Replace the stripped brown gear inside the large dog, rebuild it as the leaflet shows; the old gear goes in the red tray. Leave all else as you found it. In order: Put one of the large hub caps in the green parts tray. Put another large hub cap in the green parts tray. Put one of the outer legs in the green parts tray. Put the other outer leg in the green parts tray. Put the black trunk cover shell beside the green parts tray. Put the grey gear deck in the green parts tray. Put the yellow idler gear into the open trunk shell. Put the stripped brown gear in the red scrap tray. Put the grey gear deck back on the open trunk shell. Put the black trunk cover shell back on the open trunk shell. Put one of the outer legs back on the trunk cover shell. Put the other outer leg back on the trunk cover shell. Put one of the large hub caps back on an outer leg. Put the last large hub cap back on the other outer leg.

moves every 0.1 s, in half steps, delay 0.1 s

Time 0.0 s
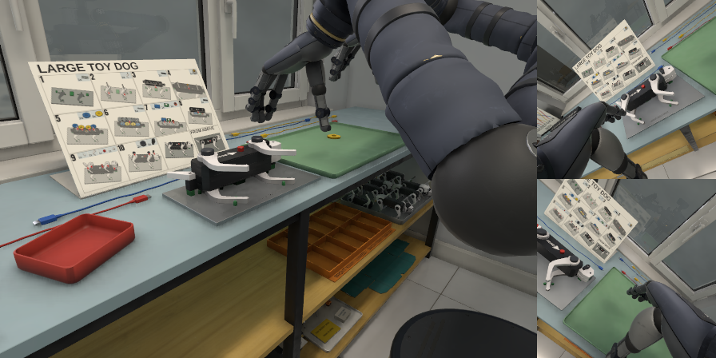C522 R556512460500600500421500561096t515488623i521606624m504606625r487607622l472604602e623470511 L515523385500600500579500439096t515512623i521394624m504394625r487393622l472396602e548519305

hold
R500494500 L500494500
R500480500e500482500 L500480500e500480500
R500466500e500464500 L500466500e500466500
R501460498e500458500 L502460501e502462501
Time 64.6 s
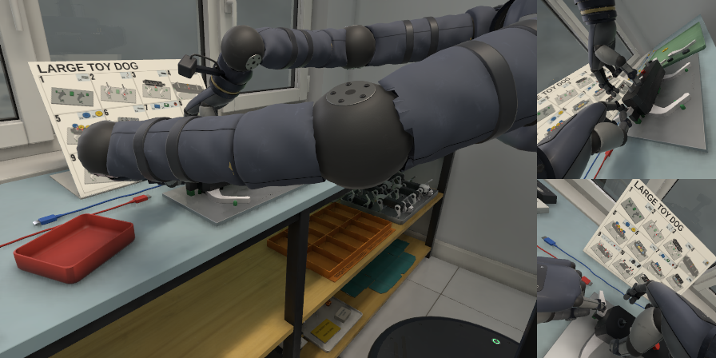C522 R471546414500600500425500567071t515504625i524590625m507590625r490540566l479539559e551496451 L459561394502592540497540408000t533422594i529390621m506460564r490462559l478463555e525514322

R497526500
R497512500
Li500512503
hold
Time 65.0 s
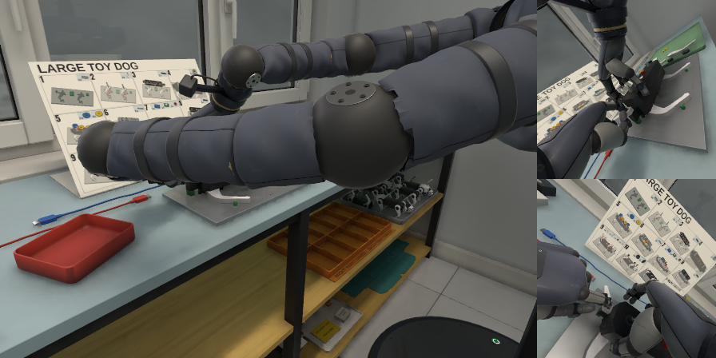C522 R471552414500600500426500567071t515504625i524590625m507590625r490540566l479539559e551499450 L459561394502592540497540408000t533422594i529390621m506460564r490462559l478463555e525514322

Rt500504500i500495500m500496500
Rt500511500i500487500m500488500
Rt500511500i500487500m500488500
Rt500511500i500495500m500493500
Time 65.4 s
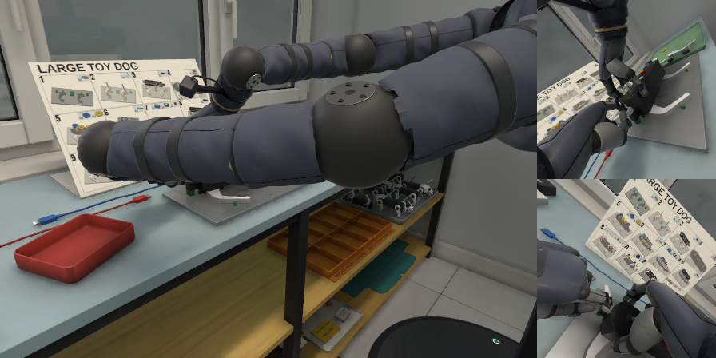C522 R471553414500600500426500567057t515509625i524581625m506582625r490540566l479539559e551500450 L459561394502592540497540408000t533422594i529390621m506460564r490462559l478463555e525514322

Rt500499500m499500500 Li500512504
Rt501518498i499491499m500492498r500500499l500500499
Rt503537492i498481497m499482495r500500497l500500497
Rt505550483i497474494m499476492
Rr500500497l501500497
R499496502t505551481i498472493m500474491r500500497l501501498 Li499512504
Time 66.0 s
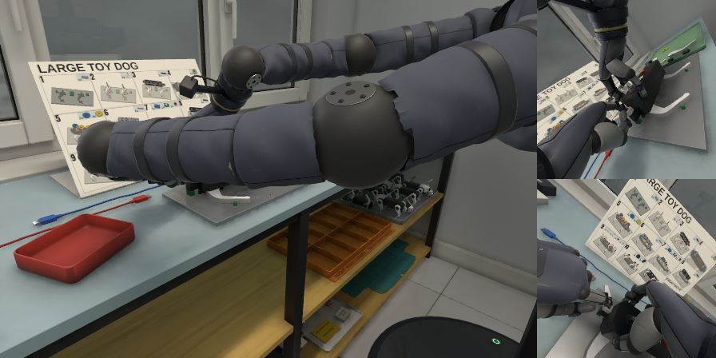C522 R471553414500600500426500567051t515512625i523579625m506579625r490540563l479539557e551500450 L459561394502592540497540408000t533422594i529390621m506460564r490462559l478463555e525514322

R499492502t505549483i498473493m500475492l501501498
R497488503t504544486i498476494m500478493r500500497l500500498 L500514500
R499484502t503536491i498480496m499481495l500500498
R499482502t502528494i499484497m499486496r500501497l500500498
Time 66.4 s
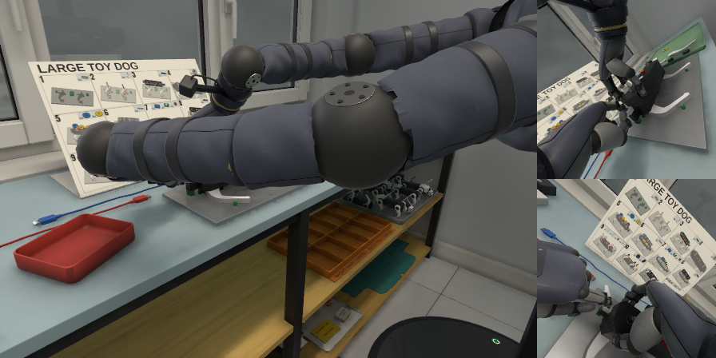C522 R471552414500600500426500567051t515512625i524578625m507578625r490540560l479540554e551499450 L459561394502592540497540408000t533422594i529390621m506460564r490462559l478463555e525514322

R499482502t501520497i499489499m499490498r500501497l500501498 L501514498
R499466502t501515498i499491499m500492498l500501498 Li499511503
R499448502t501516498r499501498e496468505
R499438502t501524496i499487498m500488497l500501499e498460506
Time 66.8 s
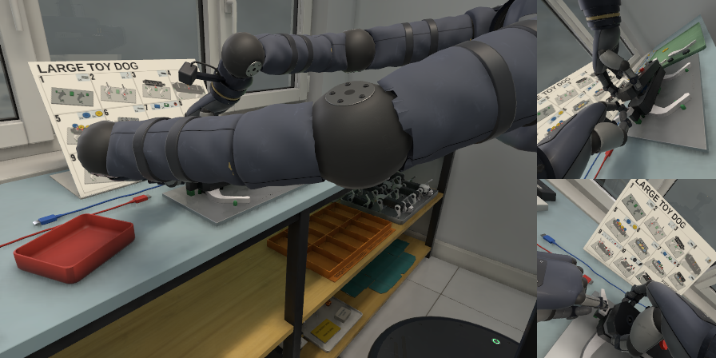C522 R471546414500600500426500567053t515511624i524579625m506579626r490541557l479541552e551497451 L459561394502592540497540408000t533422594i529390622m506460564r490462559l478463555e525514322

R498440499t502535492i498482497m499483495r500502500
R498456499t504547485i498475494m499477492 L500514497
R498474499t505548485m499477492r500501500
Ri498475494m500476492
